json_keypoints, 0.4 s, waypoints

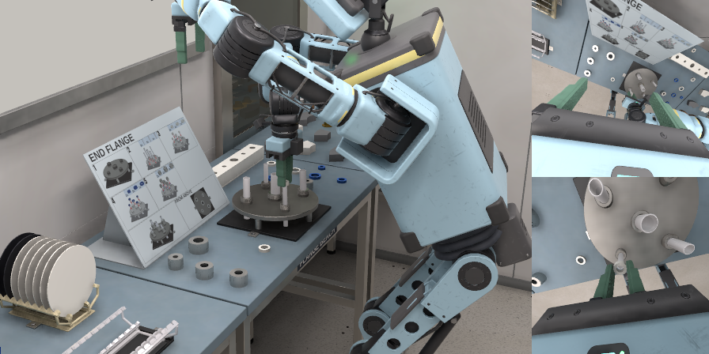R 326 27 138, -1 0 -100, -25 -97 0, 22. L 520 141 481, 0 0 -100, 0 -100 0, 110. Base. Camera -121 1867 908, 24 -90 -37, -97 -26 -1
{"right": {"points": [326.9, 26.8, 257.5, 331.4, 47.7, 137.6, 321.0, 7.0, 137.5]}, "left": {"points": [519.8, 141.6, 601.0, 520.2, 76.5, 481.0, 520.2, 206.5, 480.9]}, "base": [0.0, 0.0, 0.000]}

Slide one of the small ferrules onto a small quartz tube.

{"right": {"points": [325.6, 25.9, 229.4, 329.2, 44.1, 109.4, 320.3, 9.2, 109.3]}, "base": [-0.2, -0.1, 0.000]}
